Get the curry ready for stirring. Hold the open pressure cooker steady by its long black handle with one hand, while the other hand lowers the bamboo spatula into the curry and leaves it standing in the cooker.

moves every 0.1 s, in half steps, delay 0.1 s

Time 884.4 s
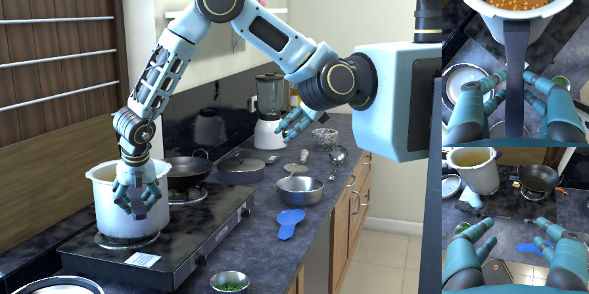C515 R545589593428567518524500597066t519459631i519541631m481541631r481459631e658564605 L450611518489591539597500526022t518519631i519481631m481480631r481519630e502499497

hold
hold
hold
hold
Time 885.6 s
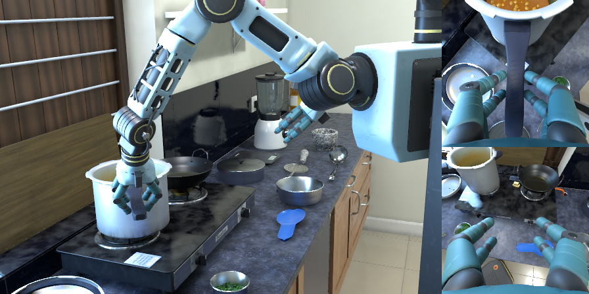C515 R545589593428567518524500597066t519459631i519541631m481541631r481459631e658564605 L450611518489591539596500527028t518522631i519478631m481477631r481522630e502499497

Lt500527499i500476500m500476500r500525500
Lt500519500r500519500
Lt501508500
hold
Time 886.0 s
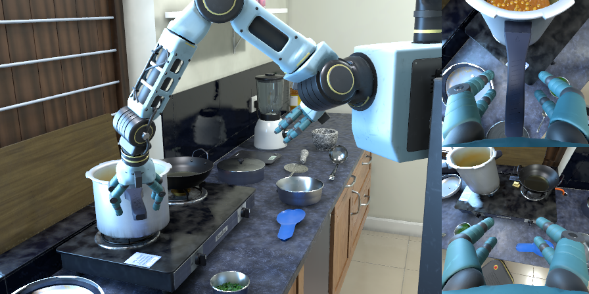C515 R545589593428567518524500597066t519459631i519541631m481541631r481459631e658564605 L450611518489591539596500527074t518547631i519456631m481455631r481544631e502499497

Lm500499500
hold
L504488498
L504458494
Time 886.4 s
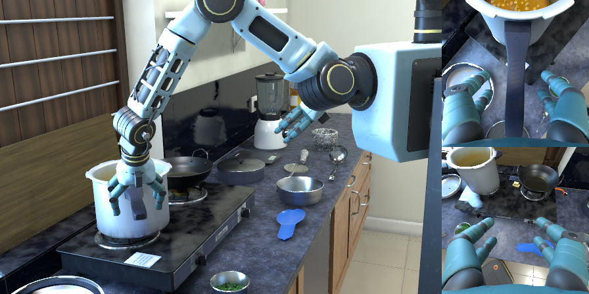C515 R545589593428567518524500597066t519459631i519541631m481541631r481459631e658564606 L450611518489591539596500527080t519549631i519452631m481452631r481547631e502499497

L506428492
L506406494e548450496
L506398498e552452453
L504402502e548464418
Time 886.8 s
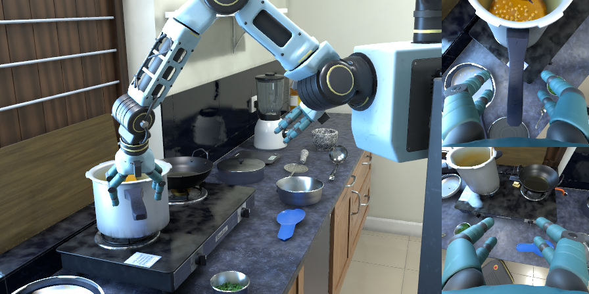C515 R545589593428567518524500597066t519459631i519541631m481541631r481459631e658564605 L450603517489591539596500527080t519549631i519452631m481452631r481548631e507494498

L500418502e540478412
L498446500e525492439
Le510498467
hold
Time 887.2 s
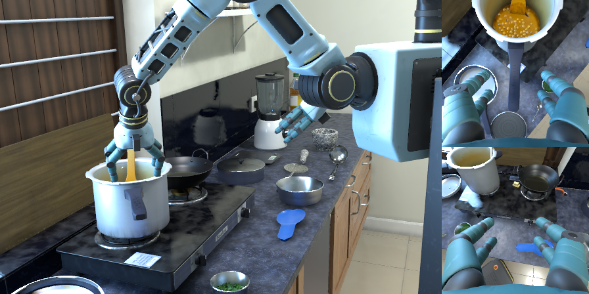C515 R546589593428567518524500597066t519459631i519541631m481541631r481459631e658564605 L450589518489591540596500527080t519549631i519452631m481452631r481548631e514489486

hold
hold
hold
hold
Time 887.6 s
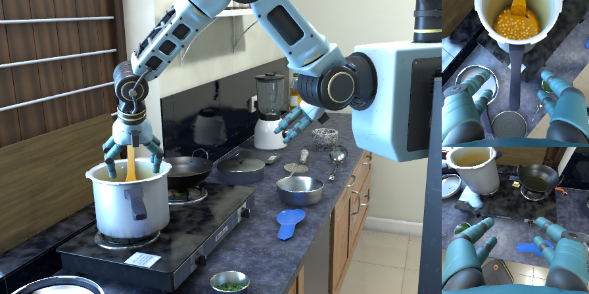C515 R545589593428567518524500597066t519459631i519541631m481541631r481459631e658564605 L450588518489591539596500527080t519549631i519452631m481452631r481548631e514489485

hold
hold
hold
hold
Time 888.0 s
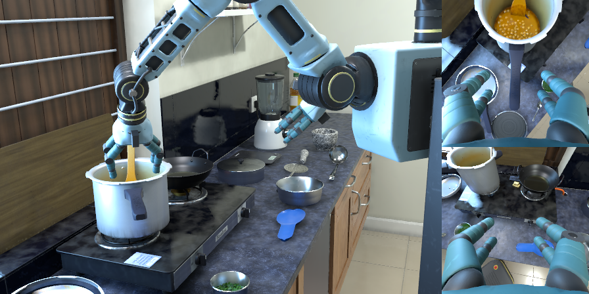C515 R545589593428567518524500597066t519459631i519541631m481541631r481459631e658564605 L450588518489591539596500527080t519549631i519452631m481452631r481548631e514489485

hold
hold
hold
hold
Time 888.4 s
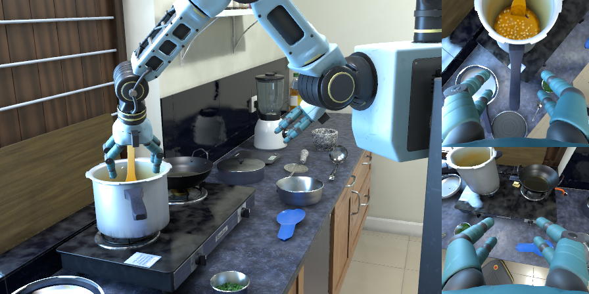C515 R545589593428567518524500597066t519459631i519541631m481541631r481459631e658564605 L450588518489591539596500527080t519549631i519452631m481452631r481548631e514489485

hold
hold
hold
hold
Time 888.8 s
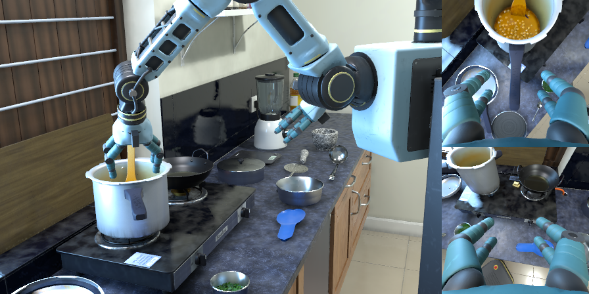C515 R545589593428567518524500597066t519459631i519541631m481541631r481459631e658564605 L450588518489591539596500527080t519549631i519452631m481452631r481548631e514489485

done
